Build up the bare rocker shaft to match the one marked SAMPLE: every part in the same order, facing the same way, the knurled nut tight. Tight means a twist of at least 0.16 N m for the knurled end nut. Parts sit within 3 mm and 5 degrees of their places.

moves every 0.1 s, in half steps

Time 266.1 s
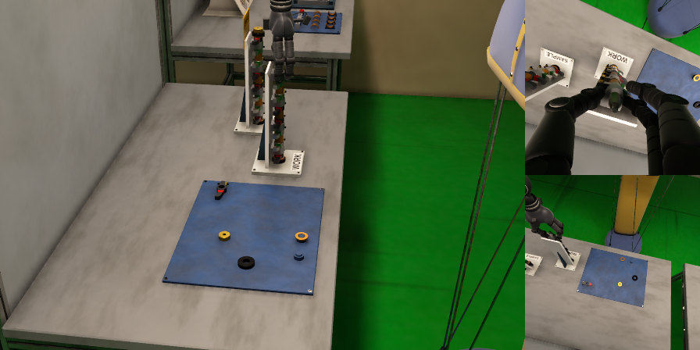C531 R507681709500600500516500401031t500476679i515532678m485527681e588553768

hold
Ri500505500
Rt500496499i500505500m500504500
Ri500505500m500503499
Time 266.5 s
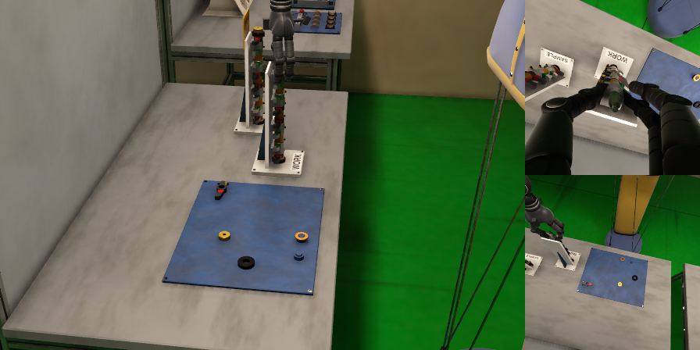C531 R507681709500600500516500401040t500473678i515537678m485532681e588553768

Rt500497499i500505500
Rt500496499i500504500m500503499
Rt500496499
Rt500495500m500503499
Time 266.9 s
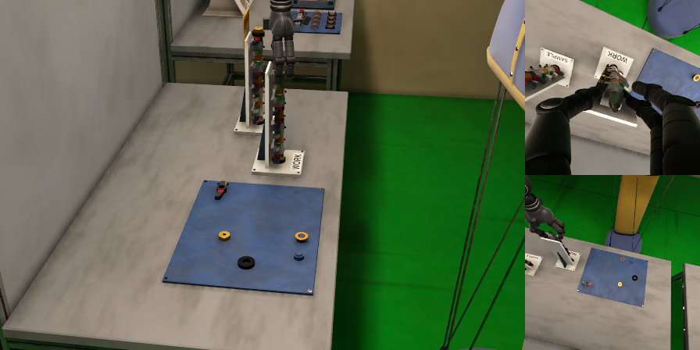C531 R507681709500600500516500401047t500469677i515542678m485535680e588553768

Rt500494500m500503499
Rt500494500
Rt500494500m500503499
R504496498t500495500i500498500m500503499
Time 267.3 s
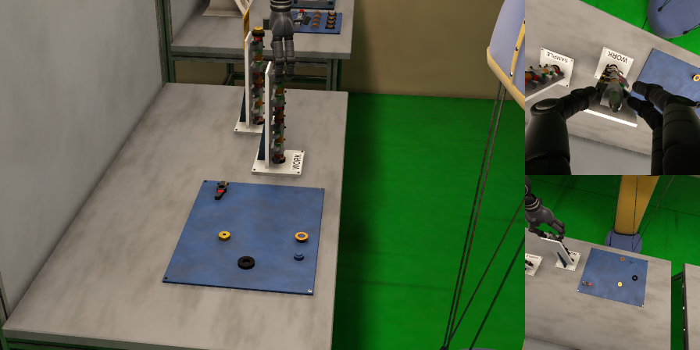C531 R507681709500600500516500401056t500462677i515542678m485538679e588553768

R518492495t500488500i500507500m500511499
R532486492t500482500i500515500m500518499
R548482489
R557482483
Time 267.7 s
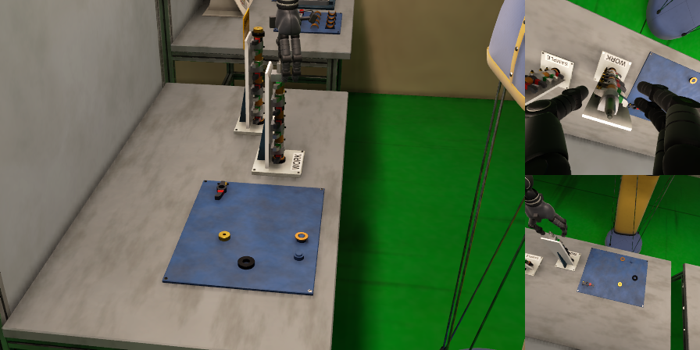C531 R513679708500600500516500401086t500445677i515554678m485553678e593554770

R549502458500502500500e508502503
R529526431500504500500e467504488
R506542415500504500500e437508472
R491554408498506499500
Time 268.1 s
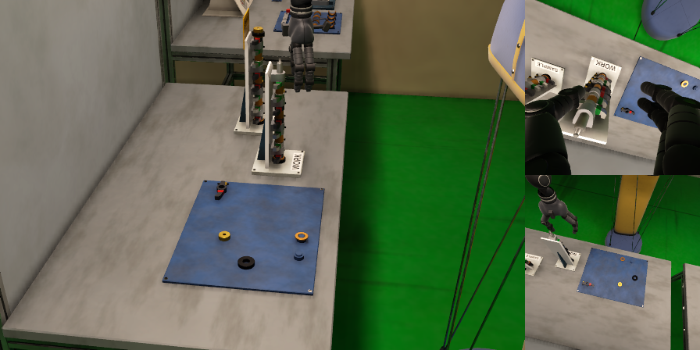C531 R520684696499600500514500401092t500442677i515557678m485557678e587554767

R489560409498506499500
R488554410500506500500
R481556416499506502500e421530450
R469560424499506502500e422532444
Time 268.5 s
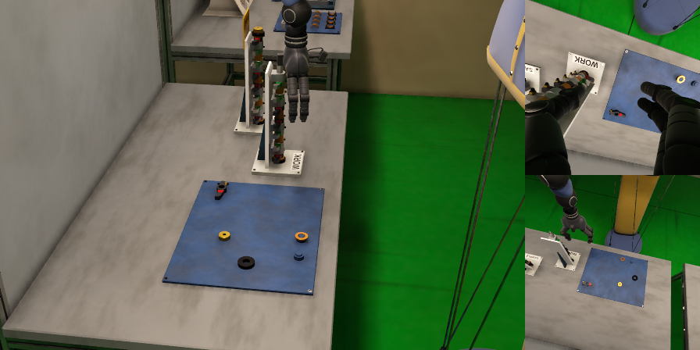C531 R517696678501600501509501400092t500442677i515557678m485557678e567560756

R448564441499506502500e427534444
R429566458499506502500
R417558474499506502500
R415558484499504502500
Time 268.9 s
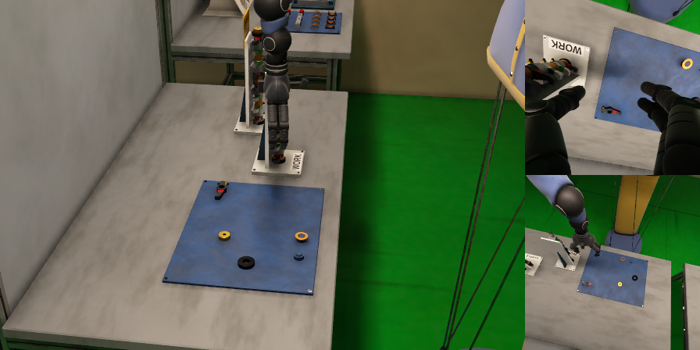C531 R501712666501600501504501400092t500442677i515557678m485557678e551568742

R410556491499504502500e454536450
R412554492501506503500e453534445
R412556492501506503500e457542445
R413556490499506504500e460546445
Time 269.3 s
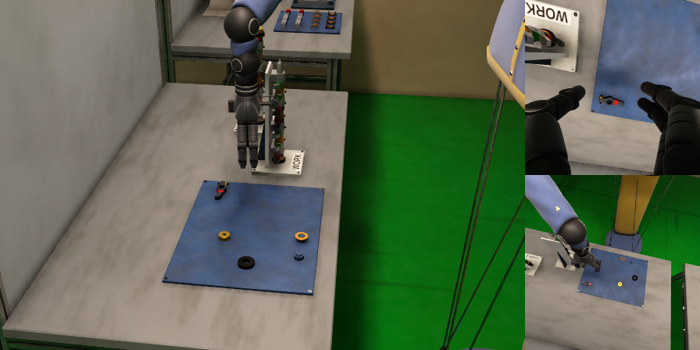C531 R482726664501600500500500400092t500442677i515557678m485557678e540575730

R421556493501504503500e464546445
R436552496501504503500e469544449
R459550497e479542460
R479542498e489534473
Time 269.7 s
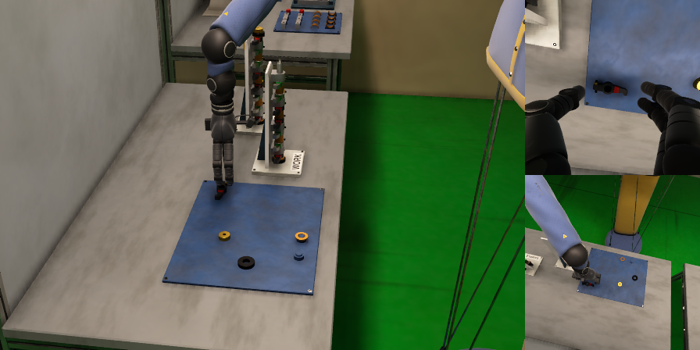C531 R467738663501600500497500400092t500442677i515557678m485557678e533584718

R496528499
R500512500
R503504499
hold
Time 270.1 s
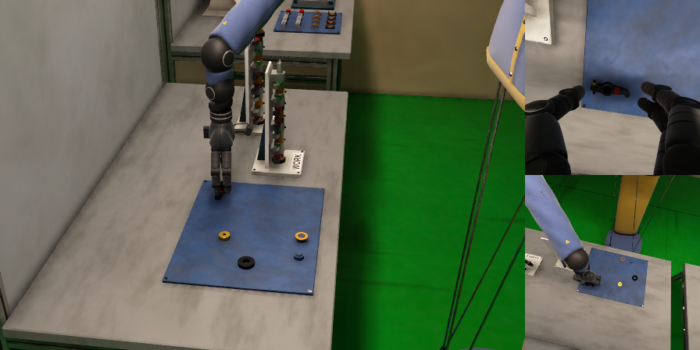C531 R466743663500600500497500400092t500442677i515557678m485557678e532587717

hold
hold
R496510502
R494524506
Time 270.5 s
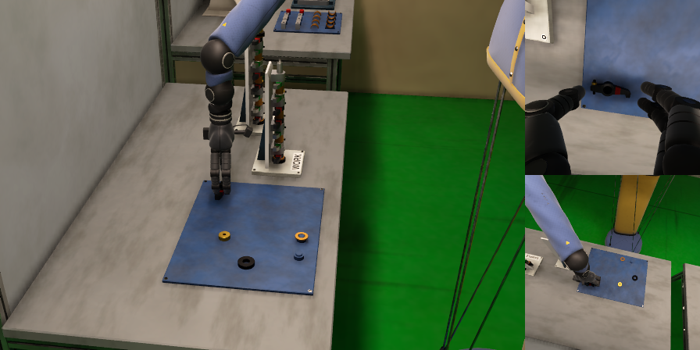C531 R466744663500600500497500400092t500442677i515557678m485557678e532588716

R496534502
R497532501
R501524498
R503512499
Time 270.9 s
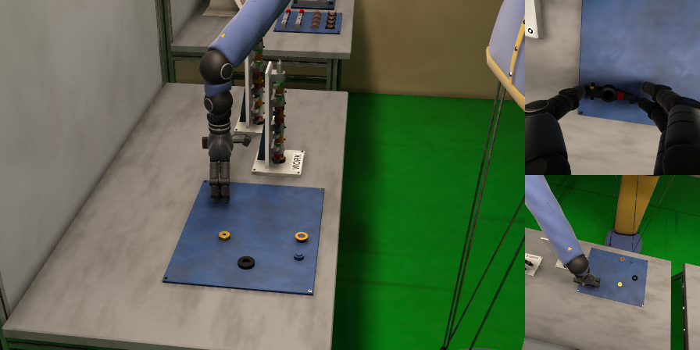C531 R465752664500600500497500400092t500442677i515557678m485557678e532593714

hold
hold
hold
R501498498t500516500m500488500
Rt500511502m500494502
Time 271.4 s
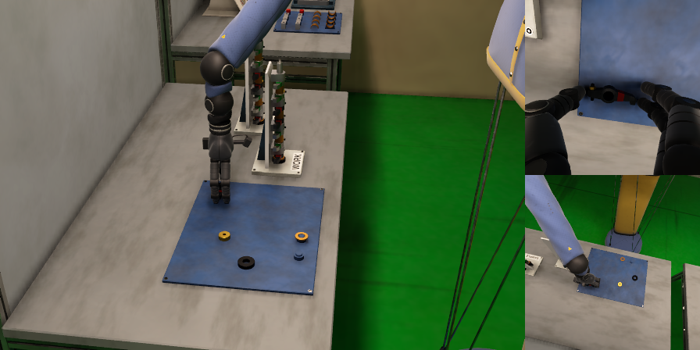C531 R465752664500600500497500400089t500445677i515557678m485555678e532594714

Rt500510502m500494502
Rt500507502m500495502
Rt500509502m500495502
Rt500510501m500495502
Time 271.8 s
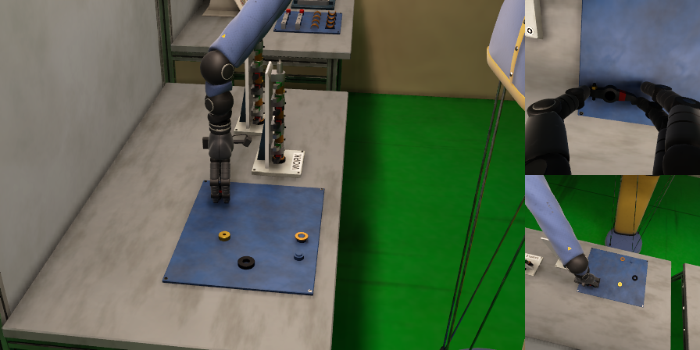C531 R465752664500600500497500400082t500451679i515557678m485554680e532594714

Rt500510501m500493502
Rm500491501
hold
hold
R502492497
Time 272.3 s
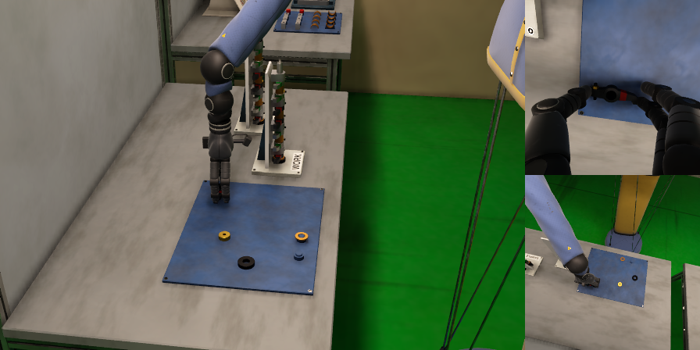C531 R465751664500600500497500400081t500453681i515557678m485555681e532594714

R502480497
R502464497e498480503
R503446499e501468513
R508424506e505456522
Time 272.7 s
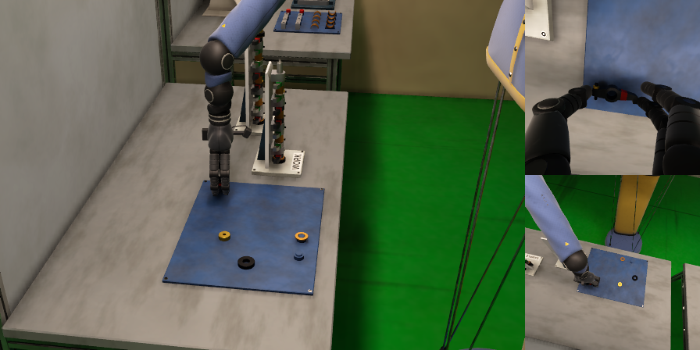C531 R465743664500600500497500400081t500454681i515557678m485556681e533589716

R515410510500502500500e515450536
R519398515e520444542
R524396521e525440545
R525390524499502497500e528438545
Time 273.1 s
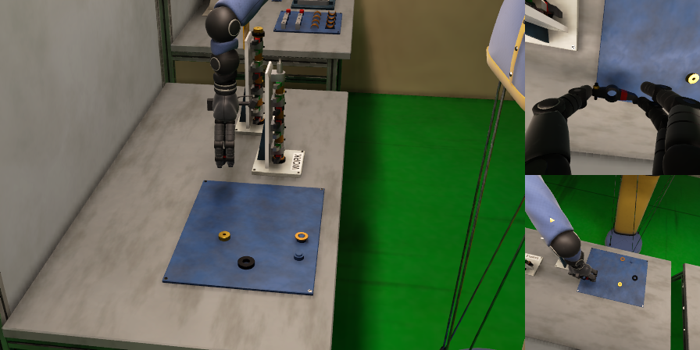C531 R470722668499600500496500400081t500454681i515557678m485556681e538575727

R525390524e528438540
R523390523
R526390522501502498500
R528394523
